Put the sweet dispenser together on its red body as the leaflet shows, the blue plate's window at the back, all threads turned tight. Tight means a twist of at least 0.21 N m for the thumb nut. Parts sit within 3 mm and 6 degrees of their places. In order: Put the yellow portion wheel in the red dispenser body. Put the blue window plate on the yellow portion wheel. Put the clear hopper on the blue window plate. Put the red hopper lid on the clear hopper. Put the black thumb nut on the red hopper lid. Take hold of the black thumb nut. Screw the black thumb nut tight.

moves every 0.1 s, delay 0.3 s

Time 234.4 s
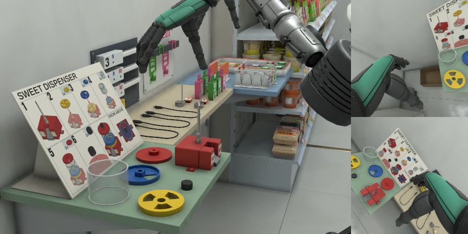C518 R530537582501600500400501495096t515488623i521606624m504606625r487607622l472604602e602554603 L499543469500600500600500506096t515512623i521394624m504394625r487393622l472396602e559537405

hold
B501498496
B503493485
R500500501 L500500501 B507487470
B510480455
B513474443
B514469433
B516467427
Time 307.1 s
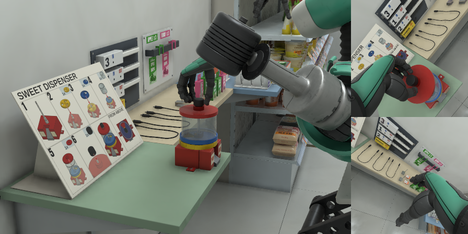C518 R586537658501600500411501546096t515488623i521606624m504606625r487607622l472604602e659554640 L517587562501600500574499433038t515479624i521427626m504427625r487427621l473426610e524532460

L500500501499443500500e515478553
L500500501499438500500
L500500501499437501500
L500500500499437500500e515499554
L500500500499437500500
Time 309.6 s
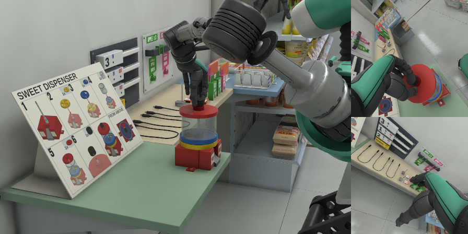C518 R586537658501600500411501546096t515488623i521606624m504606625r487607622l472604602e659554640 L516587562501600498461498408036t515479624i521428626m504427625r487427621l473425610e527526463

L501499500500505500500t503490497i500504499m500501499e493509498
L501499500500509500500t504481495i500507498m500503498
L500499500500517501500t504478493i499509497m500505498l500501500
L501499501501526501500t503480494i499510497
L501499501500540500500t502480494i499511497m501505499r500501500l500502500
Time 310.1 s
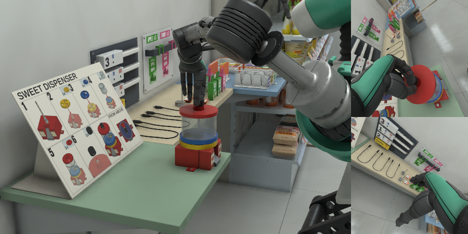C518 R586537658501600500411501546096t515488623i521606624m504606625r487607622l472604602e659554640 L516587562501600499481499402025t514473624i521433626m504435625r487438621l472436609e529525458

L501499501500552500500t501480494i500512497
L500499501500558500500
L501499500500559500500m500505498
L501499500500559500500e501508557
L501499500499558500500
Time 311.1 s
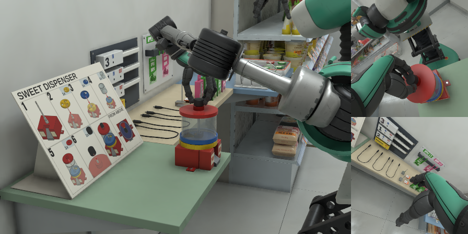C518 R586537658501600500411501546096t515488623i521606624m504606625r487607622l472604602e659554640 L516587562500600500404500529023t515471624i521432626m504435625r487439621l472438609e521542494

L499499499500545500500e535475523
L499499499500553500500e518486508
L500499499500557500500e499494492
L500499499500558500500e490496481
L499499499501558500500
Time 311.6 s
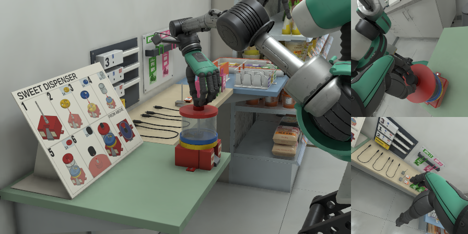C518 R587537658501600500411501546096t515488623i521606624m504606625r487607622l472604602e659554639 L516587562501600499455501589023t514471624i521432625m504435625r487439621l472438609e538528511

L499499500501558501500
L500498500500558501500
L499499500500557500500t504481494
L499499499500557500500e492489457
L499498499501558500500
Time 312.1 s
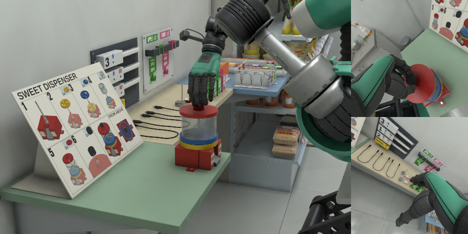C518 R586537658501600500411501546096t515488623i521606624m504606625r487607622l472604602e659554640 L517587562500600500554500584023t513471624i521433625m504435625r487439621l472438609e537524503

L499498500501558500500
L499499500500557500500e485511446
L499499500500557500500
L500498500500556500500
L500498500501548500500e488525459
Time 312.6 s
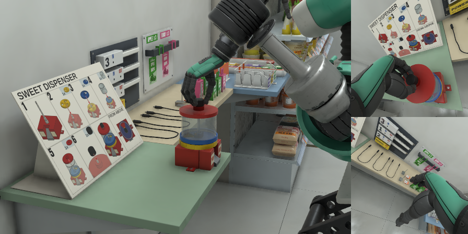C518 R586537658501600500411501546096t515488623i521606624m504606625r487607622l472604602e659554639 L517587562500600500600500497023t514472624i521433625m504435625r487439621l472438609e531520480

L500498500501538500500t502485496i500509498m500504499
L500498501500525500500t500495499i500503499m500501500
L500498501500513500500t500501500i500499500m500499500r500499500l500499500
L500499501500505500500t500501500r500498500l500498500
Lt500501500i500498500m500498500r500497500l500497500
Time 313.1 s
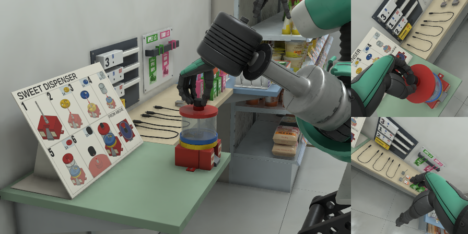C518 R586537658501600500411501546096t515488623i521606624m504606625r487607622l472604602e659554640 L517587561500600500565500424023t514472624i521433626m504435625r487439621l472438609e525531458

Lt500501500i500497500m500497500r500497500l500497500
Lt500505500i500494500m500494500r500493500l500493500
Li500497500r500491500l500490500
Lt501504500m500496500
Lt501501500r500496500
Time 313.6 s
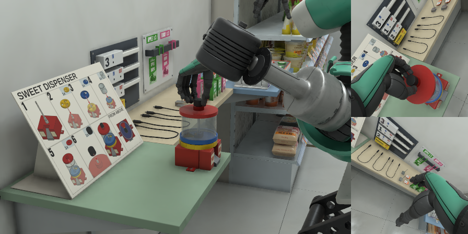C518 R586537658501600500411501546096t515488623i521606624m504606625r487607622l472604602e659554640 L517587562500600500559500419029t514476625i521430626m504433625r487436621l472435609e524534456

L500500499500492499500
L500500500500479499500e506485513
L501499501500463500500
L502499501500451500500
L501500501499444500500e515474550
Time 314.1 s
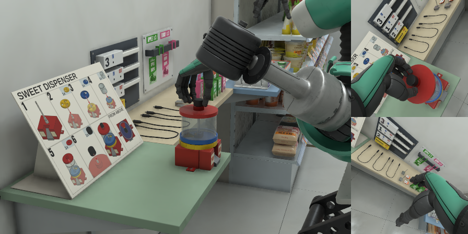C518 R586537658501600500411501546096t515488623i521606624m504606625r487607622l472604602e659554640 L516587562501600500565499424038t515480625i521427626m504427625r487427621l472425609e524533457

L500500501499441500500
L499499501499441501500
L500500501499441501500e516494554
L500500500499441500500
L500500500500441500500
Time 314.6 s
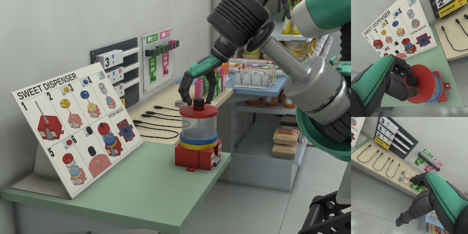C518 R586537658501600500411501546096t515488623i521606624m504606625r487607622l472604602e659554640 L517587562501600500600499495038t515480625i521427626m504427625r487427621l472425609e530521477

L500500500500442500500e506513539
L500501500500442499500
L500500500500442499500e503516528
L500501499499442499500e509510524
L499500499499442500500e512504520
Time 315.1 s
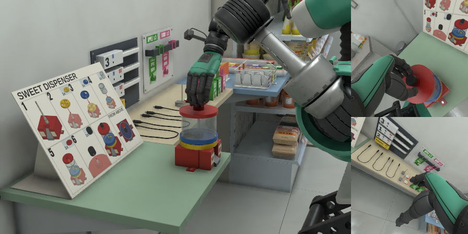C518 R586537658501600500411501546096t515488623i521606624m504606625r487607622l472604602e659554640 L516587562500600500555500584038t515480625i521427626m504427625r487427621l472425609e536523501

L499499500500442501500
L500498500501442501500e484511492
L500500499501442499500e471516475
L499500498501442499500e465517461
L499501498500442499500e467515451
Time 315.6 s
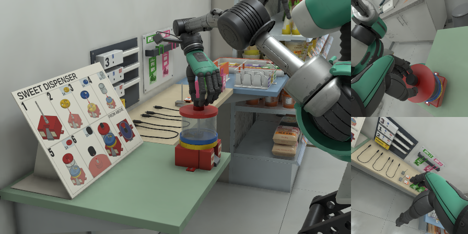C518 R586537658501600500411501546096t515488623i521606624m504606625r487607622l472604602e659554640 L516587562499600499446500584038t515480625i521427626m504427625r487427621l472425609e539528512

L501499499501442500500
L502499499501441500500
L502498499501441500500
L501499499501442500500e502486442
L501499500502442500500e504490443
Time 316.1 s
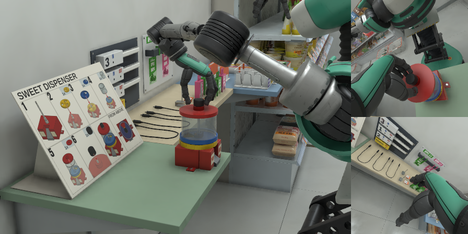C518 R586537658501600500411501546096t515488623i521606624m504606625r487607622l472604602e659554640 L516587562500600499400500497038t515480625i521427626m504427625r487427621l472425609e525534493

L501499500502442501500t500498500i500501500m500501500l500501500e506495445
L502498500502451501500t500493500i500507500m500506500r500506500l500506500e507497457
L503498500502464501500i500511500m500511500r500511500e507498472
L502498501501480501500t500494500i500506500m500505500r500505500l500505500
L501499501501494500500t500499500i500500499m500505500r500505500l500505500
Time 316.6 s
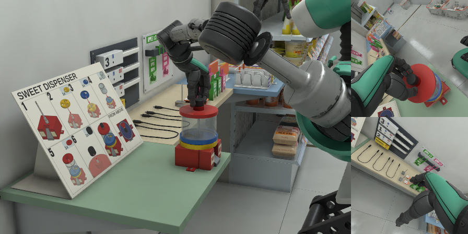C518 R586537658501600500411501546096t515488623i521606624m504606625r487607622l472604602e659554639 L516587562501600498451499413036t515479625i521428626m504428625r487427621l472426609e526528466

L500499500501503500500t502491498i499505498m501500499r500505500l500507500
L500499499501507500500t503484496i499508498m501502499
L501499500500513500500t502489497i499506499m500501499
L501499500500521500500i500507499m500502499
L501500500499533500500t501488497i500509498m500503499
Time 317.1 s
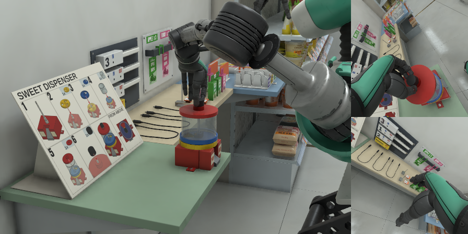C518 R586537658501600500411501546096t515488623i521606624m504606625r487607622l472604602e658554640 L516587562500600500471500404025t515474625i521433625m504435625r487438622l472436609e527527459

L500500500499546501500t501486497i500510498
L500500500500554500500
L500500500500557500500t501485496i499511497m500503499
L500500500500557500500t500483494i499512496m500504498e500510555
L500500500499557500500t500481494i499513496m501505498
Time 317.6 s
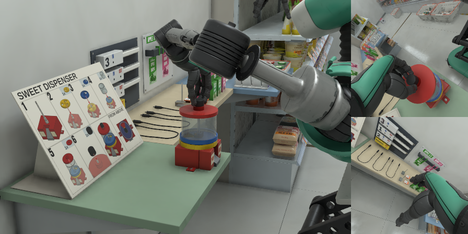C518 R586537658501600500411501546096t515488623i521606624m504606625r487607622l472604602e659554640 L516587562500600499425499434024t516473624i522433626m504435625r487440622l472438609e521535467

L500500500499553501500
L500500500499546501500i499514496
L500500500500540501500m500505498e517490532
L500500500500539501500e531469532
L500500500500539501500e542459534
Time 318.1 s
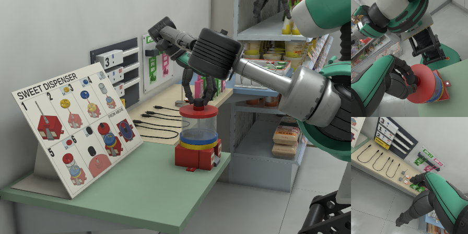C518 R586537658501600500411501546096t515488623i521606624m504606625r487607622l472604602e659554639 L516587562501600500403501525023t516472624i521433626m504435625r487440622l472438609e521542493

L500499500500539501500e542466530
L499499500500537501500e530479519
L499499499500535501500t500484496i499512497m501504499
L499499500500527501500t500493499i500505499m500502500
L499499500500517501500t501500500i500499500m500500499e500498498
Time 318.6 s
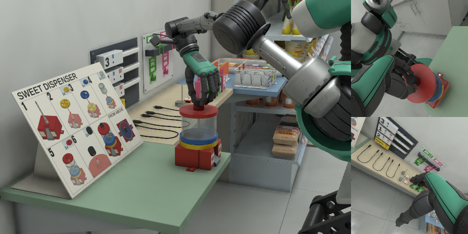C518 R586537658501600500411501546096t515488623i521606624m504606625r487607622l472604602e659554639 L517587562501600500442501581023t516472624i521433626m503435625r487440622l472438609e536530510

Lt501501500i500499500m500499500r500499500l500499500
L499500499500502500500t500502500i500499500m500499500r500498500l500498500
Lt500502500i500498500m500498500r500497500l500497500
Lt500504500i500496500m500496500r500495500l500495500
Lt500505500m500494500r500490500l500489500
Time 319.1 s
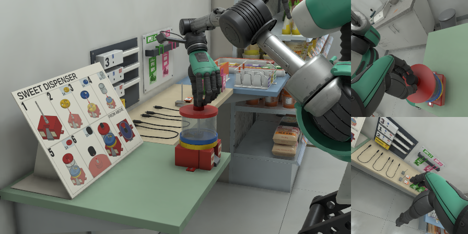C518 R586537658501600500411501546096t515488623i521606624m504606625r487607622l472604602e659554640 L516587562500600499472501596027t515474625i521431626m503433625r487440622l472437609e540527511

Lm501496500r500490500
hold
L500499500500494500500
L501499500500482500500e499502501
L502499500500468500500l501500500
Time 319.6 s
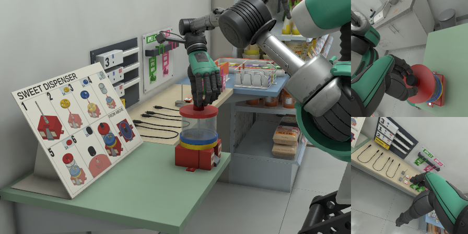C518 R586537658501600500411501546096t515488623i521606624m504606625r487607622l472604602e659554640 L516587562500600499472501596037t515479625i521427626m504428625r487428622l472426609e540527511

L502500500501455500500e481511487
L500501500501447500500e467519474
L498500499500445499500e465520462
L498499498500444499500e470513455
L500499498500444500500
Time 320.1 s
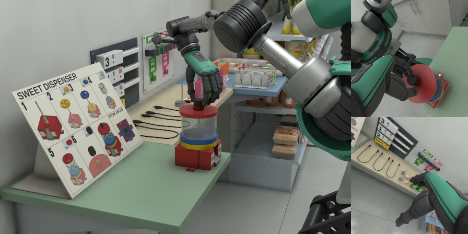C518 R587537658501600500411501546096t515488623i521606624m504606625r487607622l472604602e659554639 L517587562500600500429500570038t515479625i521427626m504428625r487427622l473425609e536529510

L501498499501444500500
L501499500501444500500
L501499500501444500500
L500499500501444500500e506487447
L500499499501444500500e505495447
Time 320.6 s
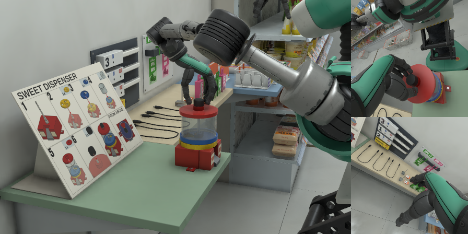C518 R586537658501600500411501546096t515488623i521606624m504606625r487607622l472604602e659554640 L516587562500600499401500489038t515480625i521427626m504428625r487427622l473425609e524533488

L501500499501444501500e507498452
L501499500501450501500t500494500i500507499m500505500r500505500l500505500e511493465
L502498501502463501500t500489500m500510500r500511500l500511500
L502498501502478501500t500495500i500507500m500507500r500505500l500505500
L501499501501492500500t500500499i499500500m500505500r500505500l500505500
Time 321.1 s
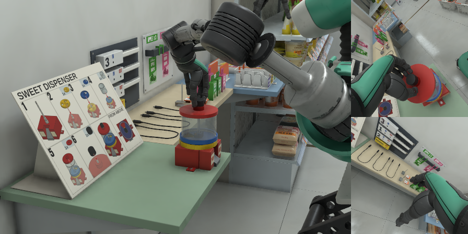C518 R586537658501600500411501546096t515488623i521606624m504606625r487607622l472604602e659554640 L516587562501600498465499406037t515479625i521427626m504428625r487427622l473425609e526528463

L500500501500501500500t501493498i500502499m500500499r500503500l500503500
L500500500500507500500t503481495i500507498m500503499r500504500
L500499500500511500500t504471491i500512497m500505498
L500499500500518500500t503470490i499514496m500506498
L501499501500528500500i499515495m500507497l500501500
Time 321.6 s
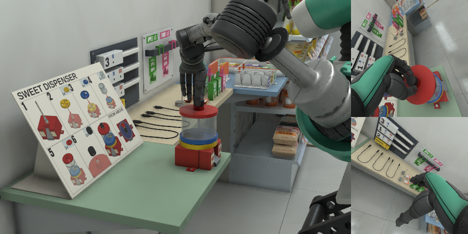C518 R586537658501600500411501546096t515488623i521606624m504606625r487607622l472604602e659554640 L516587562500600500489500401026t514475624i521433625m504435625r487437622l472435609e531523458

L501499501500540500500i499516495
L501498501500549500500t502473490i499515495
L501498501500554500500t502474491
L501498501500552500500
L501498501500548500500
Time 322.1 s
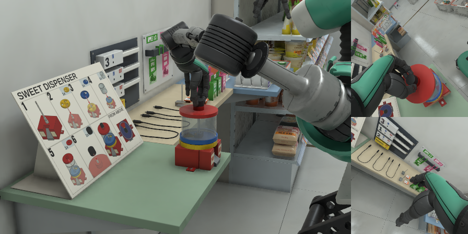C518 R586537658501600500411501546096t515488623i521606624m504606625r487607622l472604602e659554640 L516587562500600499444500417022t515471624i521433625m503436625r487439622l472437609e523532462

L502498501500544500500t502476492i500515496m501506498e502506543
L502498500500540500500t501476492
L502498500500538500500
L502498500500538500500t500477492i500515496
L502498500500538500500
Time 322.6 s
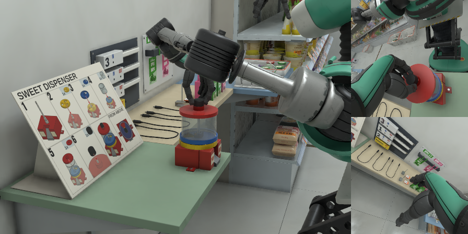C518 R586537658501600500411501546096t515488623i521606624m504606625r487607622l472604602e659554640 L516587562500600500401500486022t516471624i521433625m504436625r487439622l472437609e519541483

L502499500499538500500e517490531
L502499500499539500500t498478492m500505498e530470533
L502498499500538501500e538460533
L501498499500531501500i500514496e535469525
L500498498500517500500t495478493
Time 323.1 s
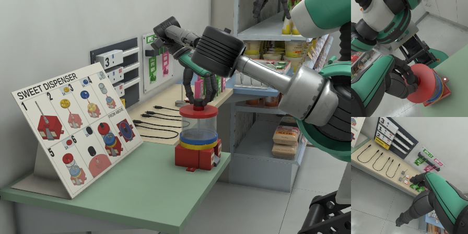C518 R586537658501600500411501546096t515488623i521606624m504606625r487607622l472604602e659554640 L517587562501600500413501549022t518471624i521433625m504436625r487439622l472437609e523542499

Lm501503499
Lt492479492
hold
L501498499500507501500t493480493e506495505
L501498500500520501500e514491509
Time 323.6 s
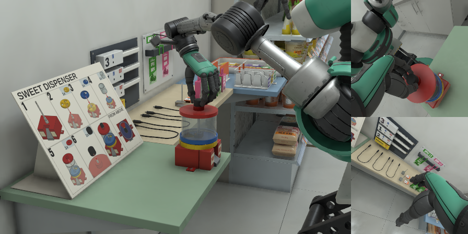C518 R586537658501600500411501546096t515488623i521606624m504606625r487607622l472604602e659554640 L517587562501600500435501576022t519471624i522432626m503437625r487439622l472437609e535530509

L501498500500524501500
L500498499500516500500t491480493
hold
hold
hold
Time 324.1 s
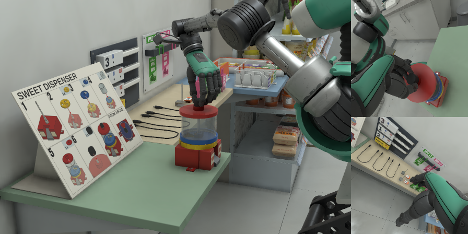C518 R586537658501600500411501546096t515488623i521606624m504606625r487607622l472604602e659554640 L517587563500600500454500589022t519471624i522432626m503437625r487439622l472437609e539528512

L500499499500514501500
L500499499500526501500t490481493e501496497
L500498499500521501500
L498498498500509500500
Lt502483495i499518494m501503499r500502500l500502500
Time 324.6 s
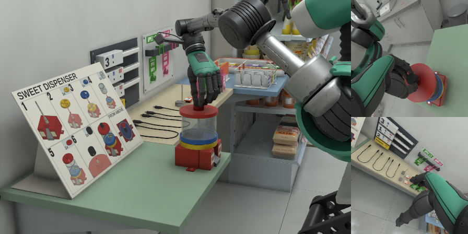C518 R586537658501600500411501546096t515488623i521606624m504606625r487607622l472604602e659554640 L517587563500600500466500594022t519471624i522432626m503437625r487439622l472437609e539528512

Lt507486497
Lt506490498i499513496m500502499r500501500l500501500
Lt501496499i500504499m500501500r500499500l500499500
Lt499500499i500499500m500499500r500498500l500498500
Lt499501499i500498500m500498500r500497500l500497500
Lt500501500i500498500m500498500r500497500l500497500
